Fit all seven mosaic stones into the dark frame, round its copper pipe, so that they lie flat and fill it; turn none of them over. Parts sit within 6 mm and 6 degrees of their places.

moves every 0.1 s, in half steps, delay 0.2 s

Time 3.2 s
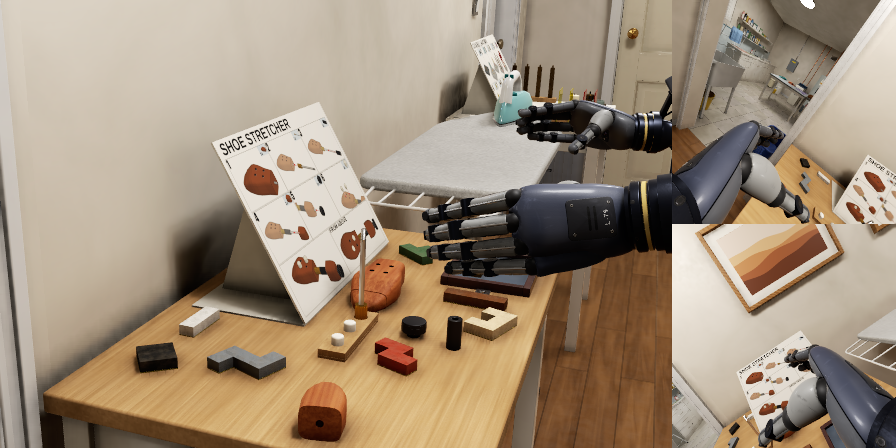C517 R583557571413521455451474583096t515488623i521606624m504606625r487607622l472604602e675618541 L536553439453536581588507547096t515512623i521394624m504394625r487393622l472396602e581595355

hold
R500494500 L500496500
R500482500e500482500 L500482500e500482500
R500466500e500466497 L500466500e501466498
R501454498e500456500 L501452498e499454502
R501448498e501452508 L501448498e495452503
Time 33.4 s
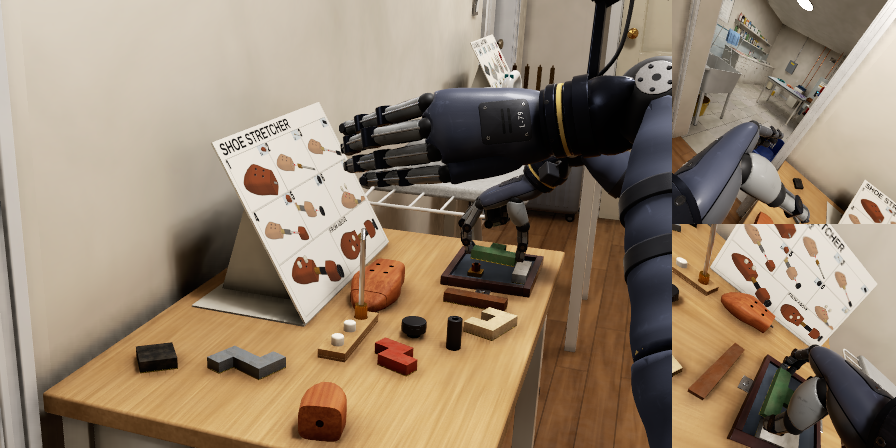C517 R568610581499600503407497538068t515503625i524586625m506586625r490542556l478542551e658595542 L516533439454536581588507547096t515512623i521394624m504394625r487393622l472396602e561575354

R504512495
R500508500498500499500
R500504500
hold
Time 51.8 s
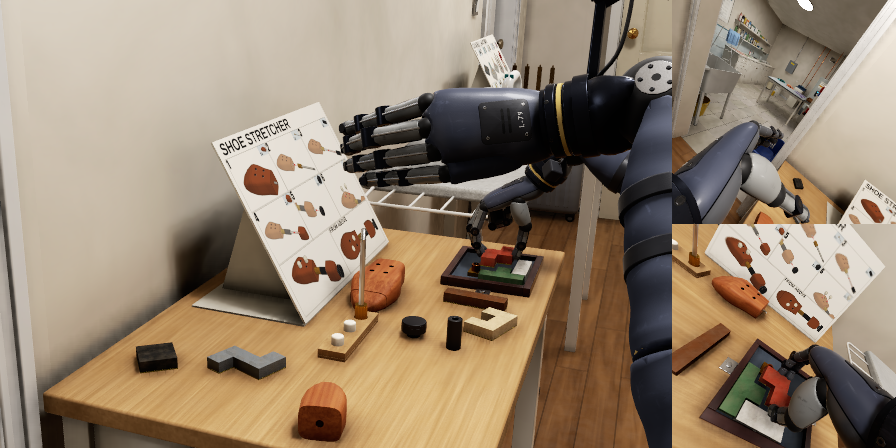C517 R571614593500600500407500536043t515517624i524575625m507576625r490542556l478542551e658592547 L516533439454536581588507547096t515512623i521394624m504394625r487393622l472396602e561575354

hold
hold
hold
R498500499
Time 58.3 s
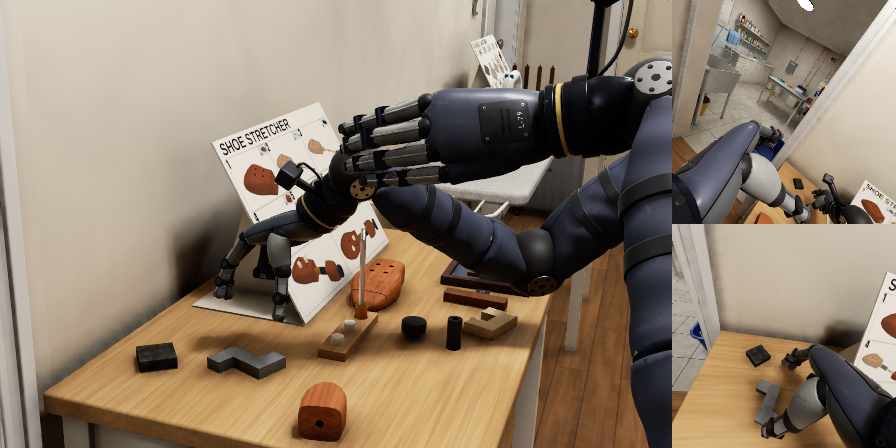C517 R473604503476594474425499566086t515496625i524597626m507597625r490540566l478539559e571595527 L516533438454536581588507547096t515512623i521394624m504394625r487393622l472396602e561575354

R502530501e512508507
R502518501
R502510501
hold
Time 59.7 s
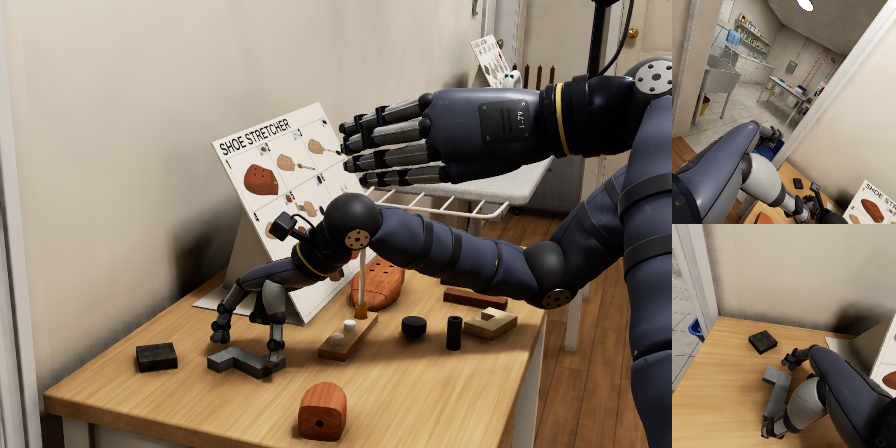C517 R472620503475593473426500567086t515496625i524597626m507597625r490540566l478539559e575600525 L516533439454536581588507547096t515512623i521394624m504394625r487393622l472396602e561575354

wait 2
R500500500
hold
Rt500503500i500496500m500496500
Rt500504500m500495500
Ri500496500
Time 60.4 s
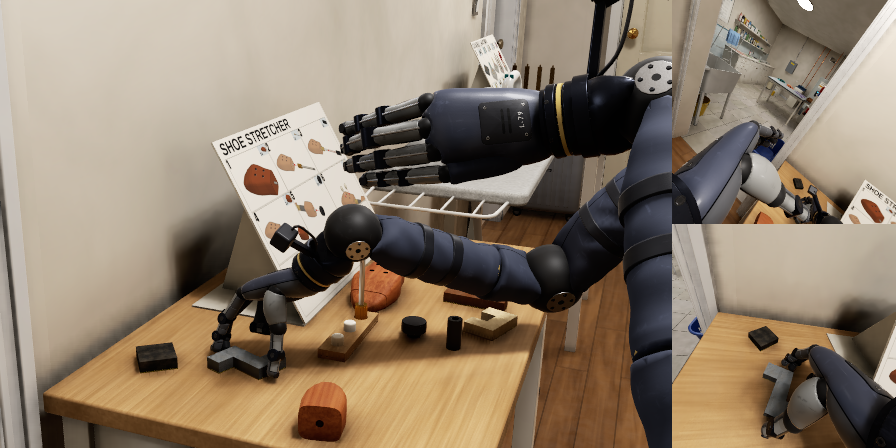C517 R472621503475593473426500567085t515497625i524596626m507596625r490540566l478539559e576600525 L516533439454536581588507547096t515512623i521394624m504394625r487393622l472396602e561575354

Rt500503500i500496500m500495500
Rt500503500i500496500m500495500
Rt500503500i500496500m500495500
Rt500503500i500496500m499500500
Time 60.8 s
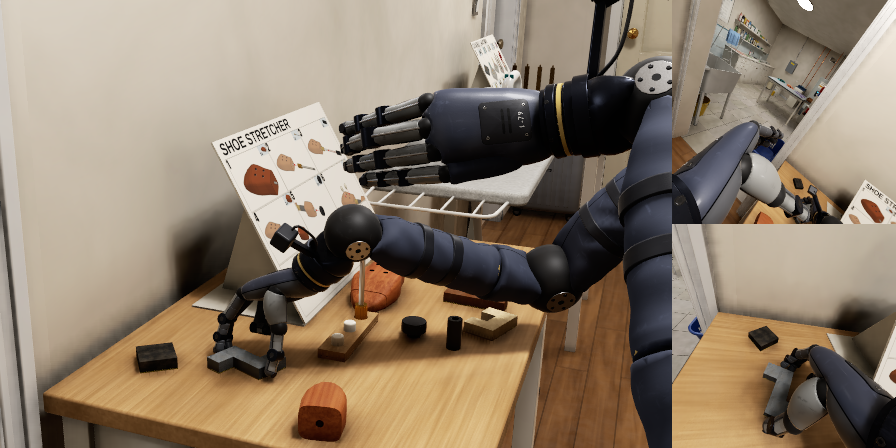C517 R472621503475593473426500567074t515501625i524591626m507590625r490540566l478539559e576600525 L516533439454536581588507547096t515512623i521394624m504394625r487393622l472396602e561575354

Rt500498500i500496500
Rt500504500i500498500m500497500
Rt501517500i499493500m500491499r500500498l501500499
Rt502529498i499488500m500486498r500500497l501500497
Rt502532497i499485499m500485497
Rt502532496i499484499m500483497r500500497l501500497
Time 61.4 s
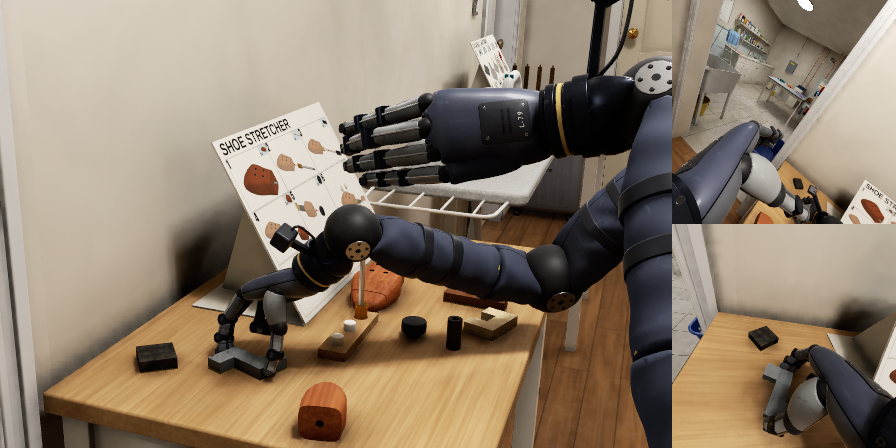C517 R472621503475593473426500567069t515503625i524588625m506588625r490540565l479539559e576600525 L516533439454536581588507547096t515512623i521394624m504394625r487393622l472396602e561575354

Ri499483499r500500497l501500498
Ri499484499l500500498
Rr500500497l500500498
hold
Rr499501497l500501498
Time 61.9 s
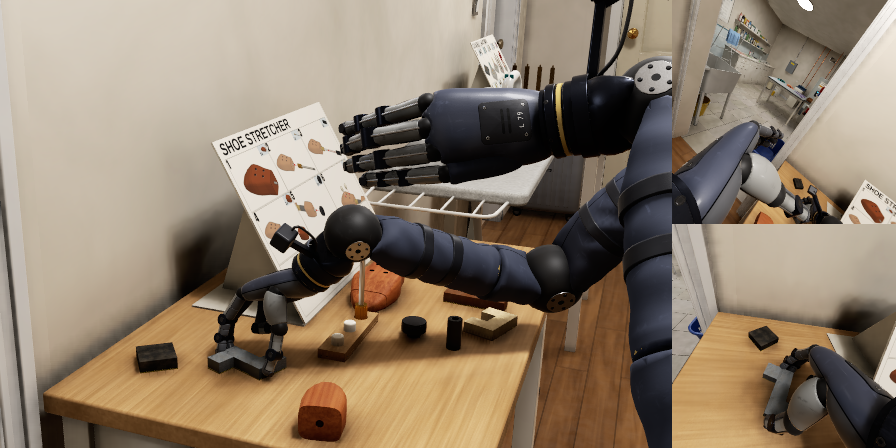C517 R472621503475593473426500567068t515504625i524587625m507587625r491540560l479539554e576600525 L516533439454536581588507547096t515512623i521394624m504394625r487393622l472396602e561575354

R500496500
R500484500
R501470498r500501499l500501499
R509456489503496503500
R524446478506488505500
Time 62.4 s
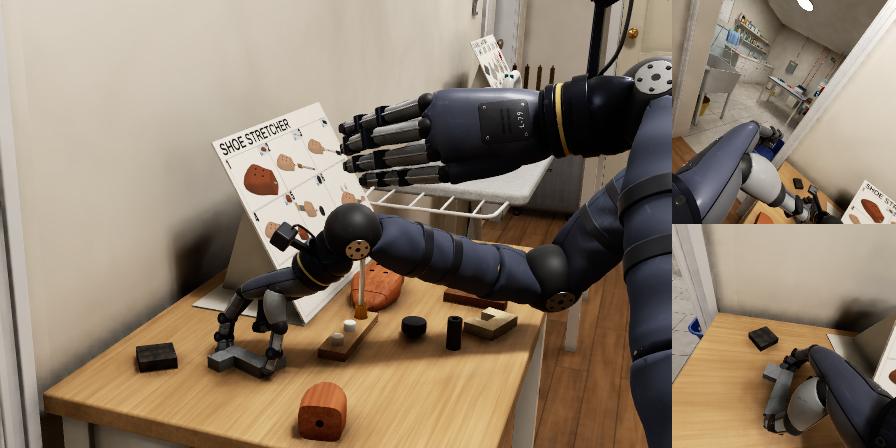C517 R472620503475593472426500567068t515504625i524587625m507587625r490541557l479540552e576600525 L516533439454536581588507547096t515512623i521394624m504394625r487393622l472396602e561575354

R544446466511480506500t501531496r500501499l500501499
R563454461514472509500
R581464474515470510500e547506547
R592472496516470508500e560502565
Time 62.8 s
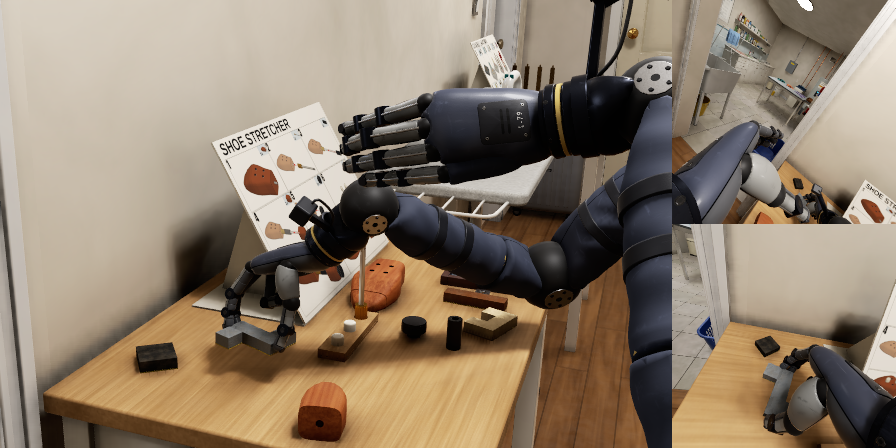C517 R479608497474593475419493558068t515504624i524587625m507587625r490542556l478542551e579601528 L516533439454536581588507547096t515512623i521394624m504394625r487393622l472396602e561575354

R594478521518474507500
R594484544515478504500
R589490558512484502500
R583494566511488499500
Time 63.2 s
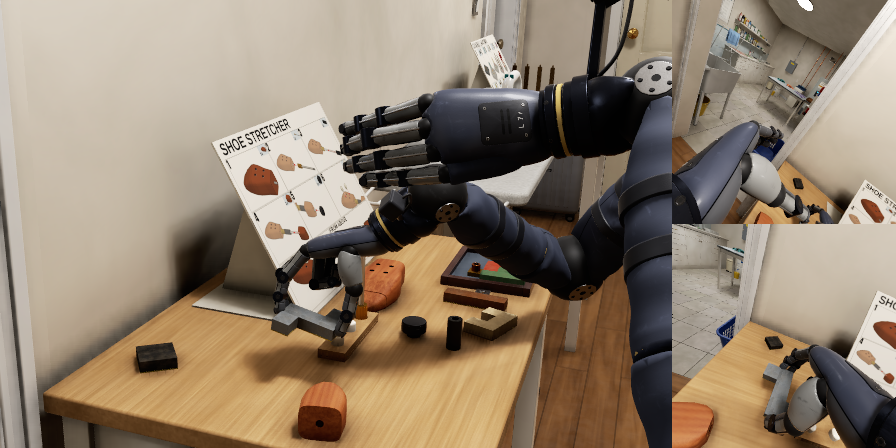C517 R496603497472594481411482541068t515504624i524587625m507587625r490542556l478542551e589601539 L516534439454536581588507547096t515512623i521394624m504394625r487393622l472396602e561575354

R578496572510490498500
R575496578510492498500
R570498582508496496500
R567498582507498495500
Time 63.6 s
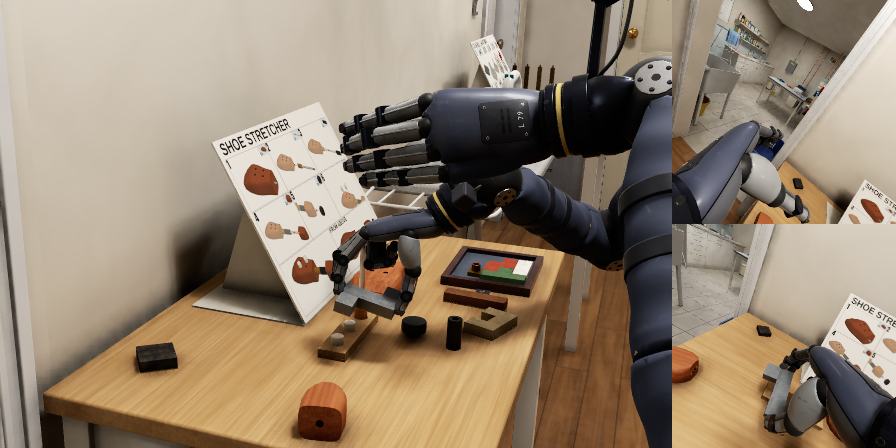C517 R516601514473595487407478529068t515504624i524587625m507587625r490542556l478542551e615590561 L516533439454536581588507547096t515512623i521394624m504394625r487393622l472396602e561575354

R564498582507498495500
R563500584504498495500
R562502588502500494500
R561502590502502494500
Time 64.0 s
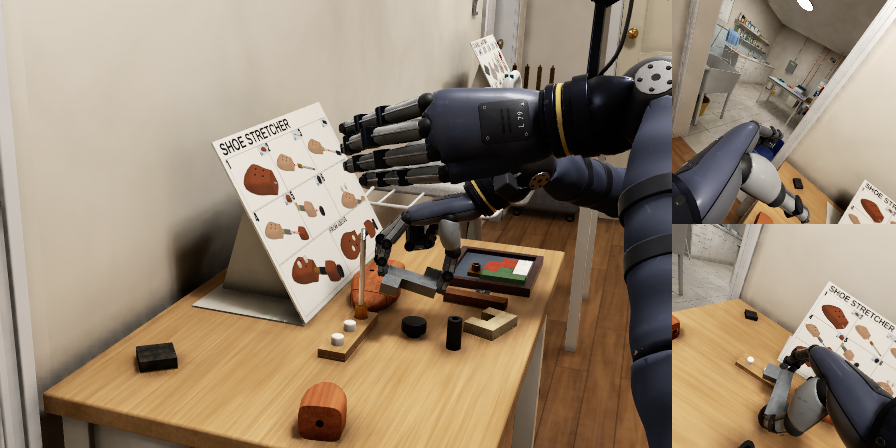C517 R531601532476597491406479525068t515504624i524587625m507587625r490542556l478542551e638579567 L516533439454536581588507547096t515512623i521394624m504394625r487393622l472396602e561575354

R559502588499502494500
R558502590497502495500e571492468
R558502593495502493500t503532496r499501500e556510461
R558504593494502495500e539524457
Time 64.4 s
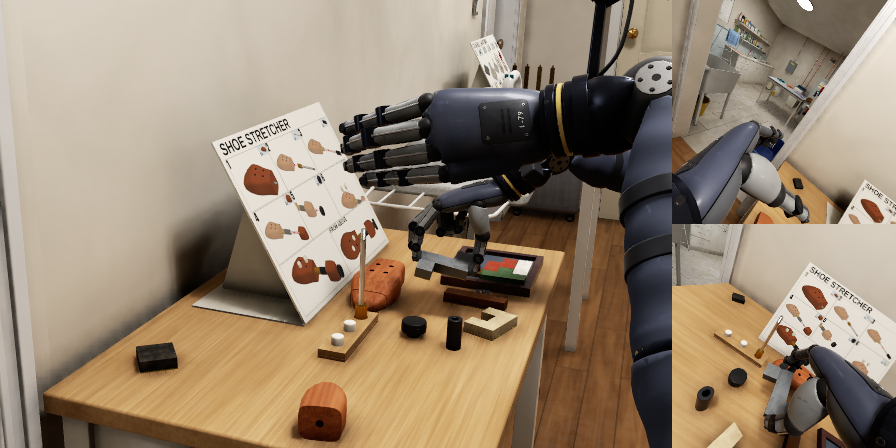C517 R545602551480598491405483526068t515504624i524587625m507587625r490542556l478542551e657576561 L516533439454536581588507547096t515512623i521394624m504394625r487393622l472396602e561575354

R558508590492502494500e530516467
R557508591489504494500e515514476
R557508591488504495500e504516483
R557510591487504497500e501506496
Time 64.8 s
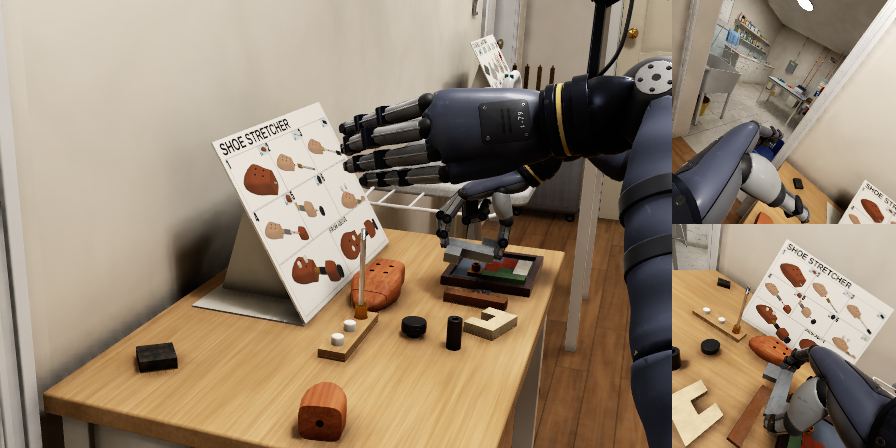C517 R558603571484598485405489528068t516504624i524587625m507587625r489543556l478542551e664580553 L516533439454536581588507547096t515512623i521394624m504394625r487393622l472396602e561575354

R555512590485504496500e498494509
R555514590484504494500
R549516579484504497500
R540518564486504498500
